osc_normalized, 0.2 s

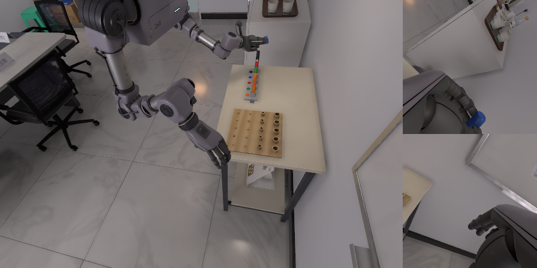R 380 -280 242, 0 0 -100, 100 0 0, 96, tips 15 -12 123, 26 105 124, 5 106 125, -16 106 122, -40 102 103. L 304 505 232, 90 43 -3, 35 -71 61, 13, tips 15 -33 124, 22 -61 125, 5 -60 125, -12 -42 57, -28 -39 51. Base. Camera 606 -638 849, -37 52 -77, 87 48 -10

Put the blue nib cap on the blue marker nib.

[0.000, 0.000, 0.000, 0.000, 0.000, 0.000, -1.00, 0.000, 0.000, 0.000, 0.000, 0.000, 0.000, 0.000, 0.000, 0.000, 0.000, 0.000, 0.000, 0.000, 0.000, 0.000, -0.115, -0.070, -0.023, 0.382, 0.276, -0.174, 1.00, -0.003, 0.007, 0.003, 0.000, 0.000, 0.000, 0.000, 0.000, 0.000, -0.001, -0.011, -0.009, -0.001, -0.006, -0.006, 0.000, 0.000, 0.000]
